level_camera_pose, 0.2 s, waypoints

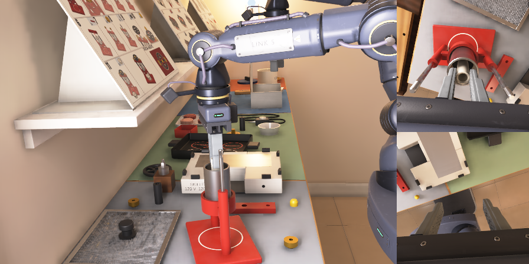R 214 182 1244, 0 100 0, 40 0 92, 64. L 16 305 832, 0 100 0, -14 0 99, 21. Base. Camera 500, -2 28 96, 100 7 0
R553546561500600500540500592064 L504576458500600500486500599021 B500500500

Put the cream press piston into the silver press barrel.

L504576458500600500486500599044
